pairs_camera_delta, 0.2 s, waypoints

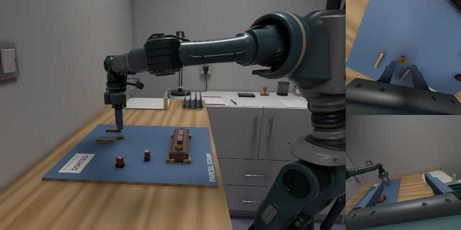R 294 -285 1119, -100 6 1, -1 -25 97, 110. L -192 32 922, 0 96 29, 28 27 -92, 44. Base. Camera 363, 1 -96 -29

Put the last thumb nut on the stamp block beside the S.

R: position x=+0 y=+0 z=+0 | L: position x=-1 y=+6 z=+1 rotation rx=+0.2 ry=+0.0 rz=+0.3 | base forward=+0 left=+0 turn_left=+0.0
